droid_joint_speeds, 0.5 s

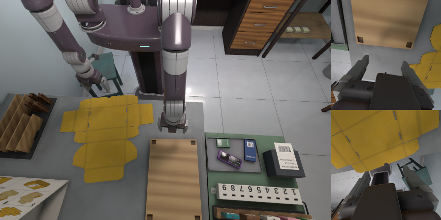R joints -6 22 35 123 0 1 6, 309 -163 138, 0 0 -100, 0 -100 0, 94. L joints 5 44 23 86 0 27 -5, 482 229 119, 0 0 -100, 0 -100 0, 94. Torso joints 783. Base. Camera 730 231 799, -45 -6 -89, -10 99 -1

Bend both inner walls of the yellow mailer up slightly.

[0.62, 0.25, 0.03, -0.62, 0.28, 0.36, -1.09, 0.15, -0.40, -0.24, 0.21, 0.52, 0.30, -0.51, 0.34, 0.15, -0.003, 0.000, 0.000, 0.000]
